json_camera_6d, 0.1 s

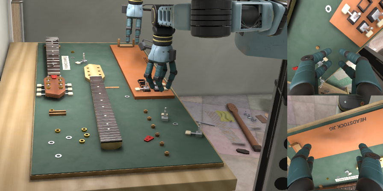R -42 -247 1685, -7 91 40, -4 40 -92, 112, tips 19 -66 131, 19 66 131, -19 66 131, -19 -66 131. L 53 -34 1299, -3 93 37, 65 -26 72, 16, tips 19 16 131, 19 -17 131, -19 -16 131, -19 16 131. Base. Camera 574, 7 -91 -40
{"right": {"position": [-0.042, -0.247, 1.685], "rotation": [0.997, 0.079, -0.010, -0.040, 0.397, -0.917], "gripper": 0.112, "thumb": [0.019, -0.066, 0.131], "index": [0.019, 0.066, 0.131], "middle": [-0.019, 0.066, 0.131], "ring": [-0.019, -0.066, 0.131]}, "left": {"position": [0.053, -0.034, 1.299], "rotation": [-0.763, -0.260, 0.592, 0.646, -0.260, 0.718], "gripper": 0.016, "thumb": [0.019, 0.016, 0.131], "index": [0.019, -0.017, 0.131], "middle": [-0.019, -0.016, 0.131], "ring": [-0.019, 0.016, 0.131]}, "base": [0.000, 0.000, 0.000]}

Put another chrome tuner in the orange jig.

{"right": {"position": [-0.042, -0.247, 1.685], "rotation": [0.997, 0.079, -0.010, -0.040, 0.399, -0.916], "gripper": 0.112, "thumb": [0.019, -0.066, 0.131], "index": [0.019, 0.066, 0.131], "middle": [-0.019, 0.066, 0.131], "ring": [-0.019, -0.066, 0.131]}, "left": {"position": [0.070, -0.010, 1.243], "rotation": [-0.815, -0.149, 0.560, 0.577, -0.288, 0.764], "gripper": 0.016, "thumb": [0.019, 0.016, 0.131], "index": [0.019, -0.016, 0.131], "middle": [-0.019, -0.016, 0.131], "ring": [-0.019, 0.017, 0.131]}, "base": [0.000, 0.000, 0.000]}
